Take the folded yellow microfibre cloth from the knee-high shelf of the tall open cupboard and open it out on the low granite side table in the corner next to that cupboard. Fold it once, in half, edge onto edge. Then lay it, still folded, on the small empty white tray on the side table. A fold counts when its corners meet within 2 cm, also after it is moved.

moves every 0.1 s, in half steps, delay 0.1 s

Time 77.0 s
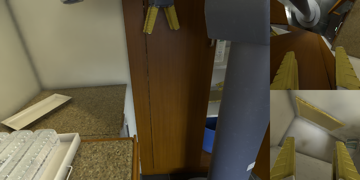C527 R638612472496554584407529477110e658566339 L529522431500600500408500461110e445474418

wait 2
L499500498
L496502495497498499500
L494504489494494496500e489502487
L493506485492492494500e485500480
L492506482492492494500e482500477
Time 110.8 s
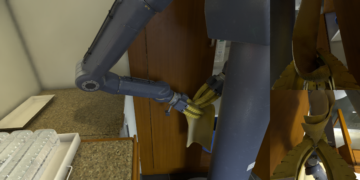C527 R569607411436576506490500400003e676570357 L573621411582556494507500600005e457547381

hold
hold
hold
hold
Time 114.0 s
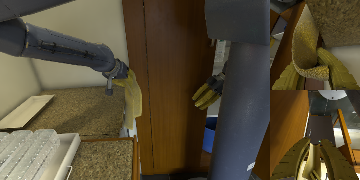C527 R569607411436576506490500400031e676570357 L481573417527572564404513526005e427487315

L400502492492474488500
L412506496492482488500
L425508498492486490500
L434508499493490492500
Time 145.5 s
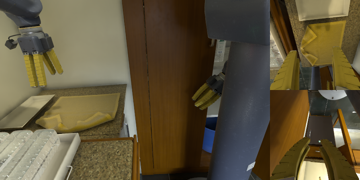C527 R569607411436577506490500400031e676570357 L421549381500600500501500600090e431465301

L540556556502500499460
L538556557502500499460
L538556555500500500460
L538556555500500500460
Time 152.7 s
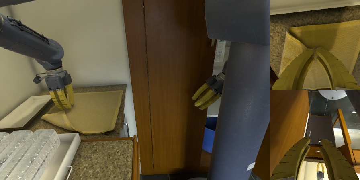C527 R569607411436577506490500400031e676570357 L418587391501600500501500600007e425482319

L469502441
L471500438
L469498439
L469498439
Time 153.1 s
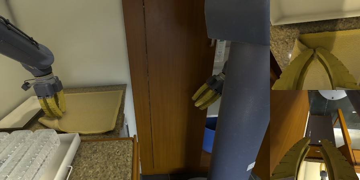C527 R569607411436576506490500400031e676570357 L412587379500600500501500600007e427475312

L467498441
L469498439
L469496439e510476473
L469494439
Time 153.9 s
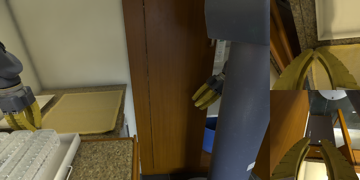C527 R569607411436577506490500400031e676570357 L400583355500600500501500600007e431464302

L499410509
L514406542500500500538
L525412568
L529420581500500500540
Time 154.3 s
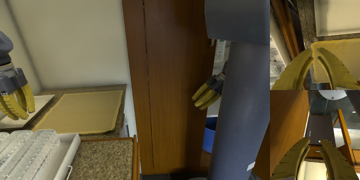C527 R569607411436577506490500400031e676570357 L402564361500600500501500600026e434456298

L532426588499502498540
L532426588499502498540
L531426586500500500537
L529430581500500500534
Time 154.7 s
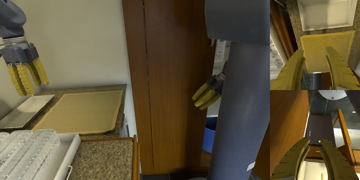C527 R569607411436577506490500400031e676570357 L408549379499600500502500600080e432459301

L524446566
L516462547
L508480525
hold
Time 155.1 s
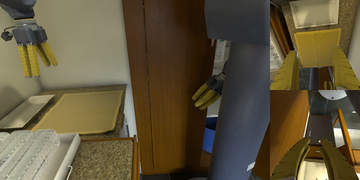C527 R569607411436577506490500400031e676570357 L411540389500600500502500600101e429463306

L501500502
hold
L500500500500500500460
L498506501500492500460
L496514501500484500460
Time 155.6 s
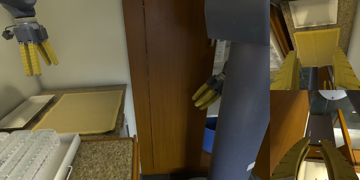C527 R569607411436576506490500400031e676570357 L411540389500600500500500600101e429464306

L494522502499474498500
L492526503499466498460
L492528503497462499460
L492530503498462501464
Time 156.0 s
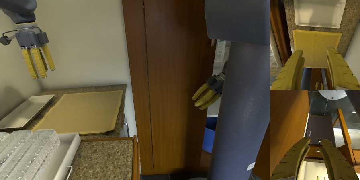C527 R569607411436576506490500400031e676570357 L410545389501600499478501598058e428466308

L492530503500462500500
L492530501500460500500
L491530503499460498500
L491530503499462498500
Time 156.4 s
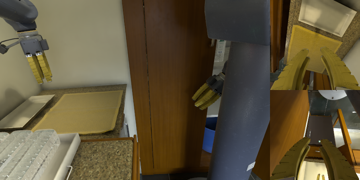C527 R569607411436576506490500400031e676570357 L408552390502600499452502587036e427468310

L492528503497462499500
L492528501498462501500
L492530503500462500500
L491530503500462500500
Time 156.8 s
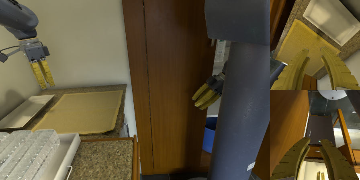C527 R569607411436576506490500400031e676570357 L406558390503600499430503571036e427471312

L491530503499460498500
L492530503497462499500
L492530503498462501500
L493530504498462501500
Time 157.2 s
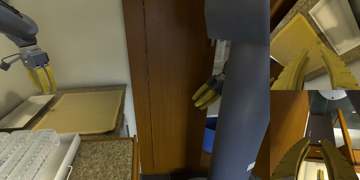C527 R569607411436576506490500400031e676570357 L405564391504600499413504549036e426475314

L491528503500460500500
L492528501500462500500
L492530503500462500500
L492532503499462498500
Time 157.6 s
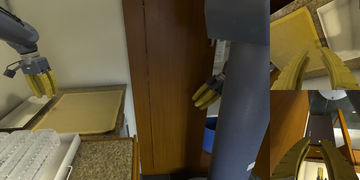C527 R569607411436576506490500400031e676570357 L403570391504600500403504523036e425478316

L492542503499466498500
L492554503498472501500
L496564501498482501500
L498562501e498524518
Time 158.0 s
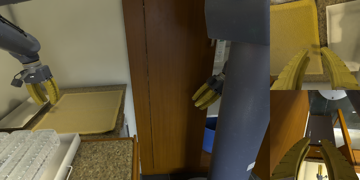C527 R569607411436577506490500400031e676570357 L402580392505600500400505503036e425484319

L499550498
L501532502501502502490
L504518499
L504506501502500499490
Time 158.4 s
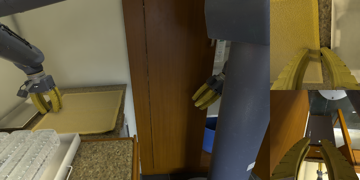C527 R569607411436577506490500400031e676570357 L402588392505600499400505503036e425487322

L506500500
L510500499500500500490
L512500498500500500490
L510500499500500500490
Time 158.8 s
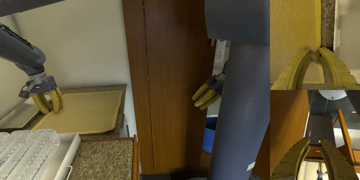C527 R569607411436577506490500400031e676570357 L404588392505600500400505503027e425486321

L511500501500500500490
L511500501500500500490
L508500499500500500490
L506500498500500500492
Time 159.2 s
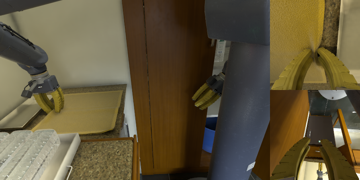C527 R569607411436577506490500400031e676570357 L405588392505600500400505503010e425486321

L504500501500500500495
hold
hold
hold
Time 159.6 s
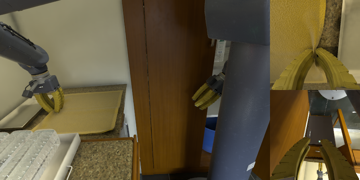C527 R569607411436577506490500400031e676570357 L406588392505600500400505503004e425486320

L516486499
L535470499500500500490
L552458497
L560458497499500503500
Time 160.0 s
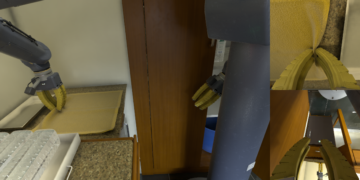C527 R569607411436577506490500400031e676570357 L412583392505600500400505503003e425482318

L575462496500500506500
L592468496500500513500
L604480494501502516500
L608492495499502517500
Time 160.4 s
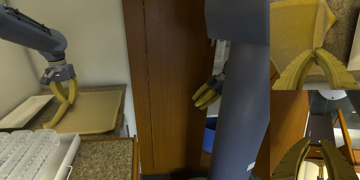C527 R569607411436577506490500400031e676570357 L430576391496600500400496503003e426478315

L602504495501500515500
L594512496500500513500
L587520494499500511500
L580522498501500508500
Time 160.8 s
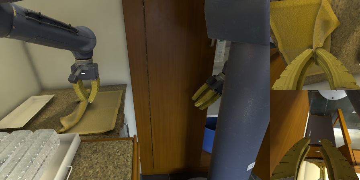C527 R569607411436577506490500400031e676570357 L450578390485599501401485504003e425485318

L567524498500500506500
L554526497
L544526498
L535522497
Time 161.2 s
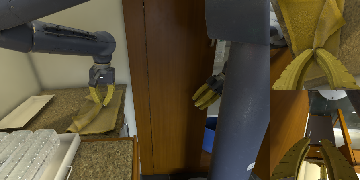C527 R569607411436577506490500400031e676570357 L462583390482598501402482504003e426495323

L521512499
L506504500
hold
hold
hold
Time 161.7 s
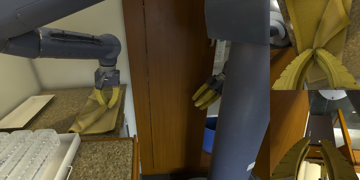C527 R569607411436577506490500400031e676570357 L464585390483598501402483504003e426497324

L506500498
L511500496500500500519
hold
L504500499
hold
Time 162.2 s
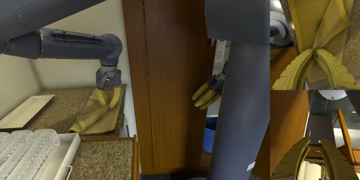C527 R569607411436577506490500400031e676570357 L466585389483598501402483504013e426498325

hold
hold
L500500500500500500518
hold
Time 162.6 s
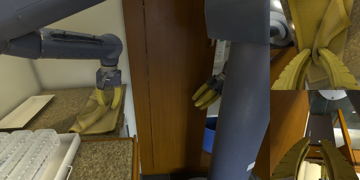C527 R569607411436577506490500400031e676570357 L466585389483598501402483504026e426498325

hold
hold
L502498499
L506490500499500492500
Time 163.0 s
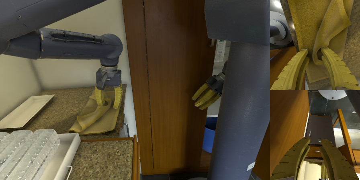C527 R569607411436577506490500400031e676570357 L466585389483598501402483504040e426498325

L513478500499500484500
L515464499496500476500
L516452499495500472500
L513450500496498476500
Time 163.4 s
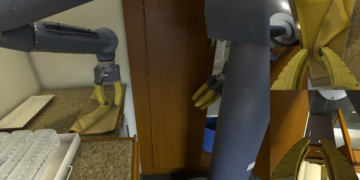C527 R569607411436577506490500400031e676570357 L469578389497600498400497504040e425491322

L508454499500500481500
L494466500501508491500
L477474499502516499500
L460474499503526503500
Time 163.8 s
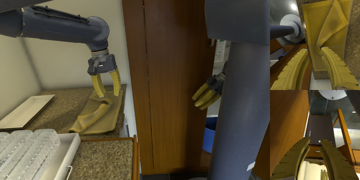C527 R569607411436577506490500400031e676570357 L468571389505600499401505509040e425484319

L449468498504534505500
L443462500501538504500
L443462500501540502500
L442462498501540502500
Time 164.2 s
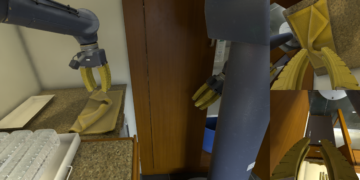C527 R569607411436577506490500400031e676570357 L457563389502600499406502534040e426475314

L442460498501538504500
L445460500501538502500
L448464501501536502500
L458472500501530502500
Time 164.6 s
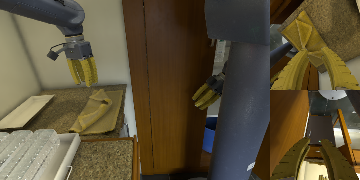C527 R569607411436576506490500400031e676570357 L445555388501600500419501558040e428468309

L470480500501520502500
L483490499501510502500
L494496500500504500500
hold
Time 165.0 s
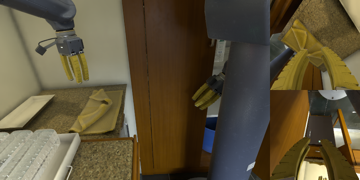C527 R569607411436577506490500400031e676570357 L441553388500600500425500566040e428466308

hold
L505522496500500500467
L508546491500502500500
L509562489
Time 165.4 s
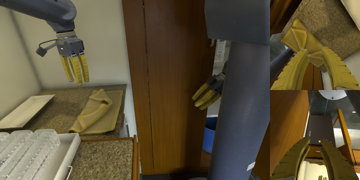C527 R569607411436577506490500400031e676570357 L442557388500600500425500566039e428467308

L507564489500502500500
L509566490500502500500
L509566490501504502500
L508564491
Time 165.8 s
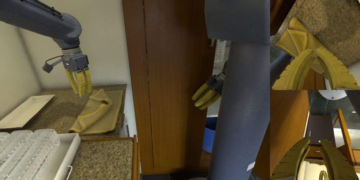C527 R569607411436576506490500400031e676570357 L444570386500600500426500568007e427472311

L506562492
L506562494
L508556491
L520538478
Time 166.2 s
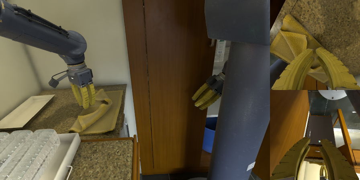C527 R569607411436576506490500400031e676570357 L445583384500600500427500568007e426478314

L531520462500500500500
L541506452
L543502447
L543498447
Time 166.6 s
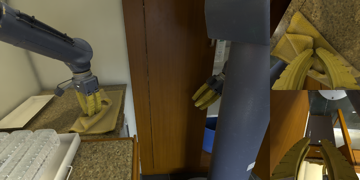C527 R569607411436577506490500400031e676570357 L453586375500600500427500568007e427475311

L544498449
L544498449499500496500
L546496449499500490500
L546492449497500484500
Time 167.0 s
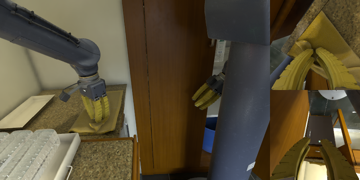C527 R569607411436577506490500400031e676570357 L462585365502600500427502568007e428470308

L546492449497500478500e510468480
L546490449498500475500
L543484452500500475500
L535458459500500475500
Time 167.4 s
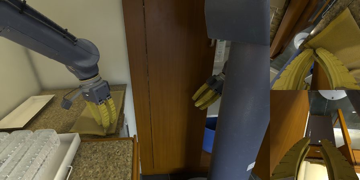C527 R569607411436576506490500400031e676570357 L472583354518598499428514568007e430462304

L520434478501500477500
L492436520497500491500
L466456560493502504500
L445484588495502516500
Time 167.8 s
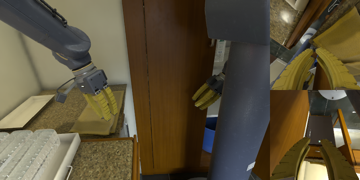C527 R569607411436577506490500400031e676570357 L471571357525597497429520568007e432453303

L438504599497500522500
L436516604502500525500
L436518604505500526500
L435516602506500523500
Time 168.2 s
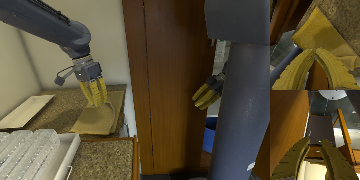C527 R569607411436577506490500400031e676570357 L458573377509599497427509568007e427469310

L437516601507500521500
L442526591
L454536577
L475548551
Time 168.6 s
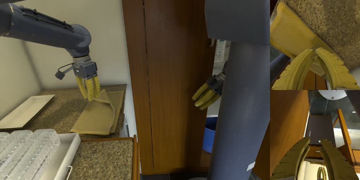C527 R569607411436577506490500400031e676570357 L446578395501600499427501568007e425486319

L497550528
L521538525e501538527
L537518536
L548504547
